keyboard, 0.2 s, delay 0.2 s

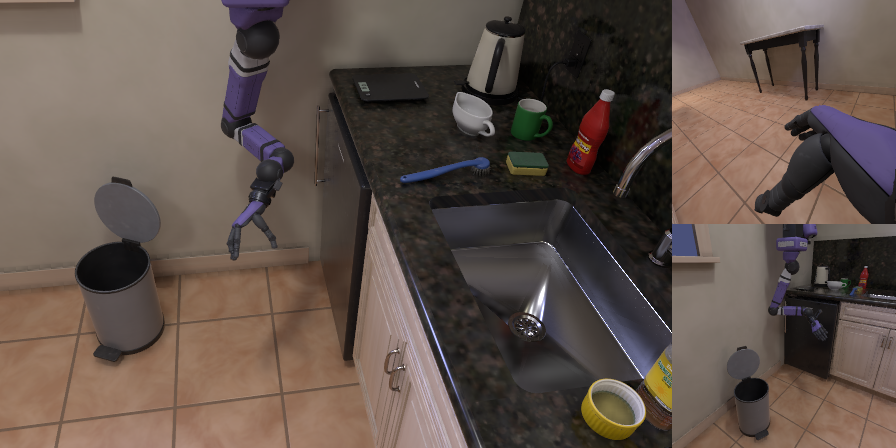R -169 1076 1118, 33 67 -66, -88 -3 -48, 93, tips 15 -10 122, 22 103 119, 4 105 123, -13 106 119, -28 102 98. Camera 1757, 4 65 76, 100 -5 0

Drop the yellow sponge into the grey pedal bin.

> r19
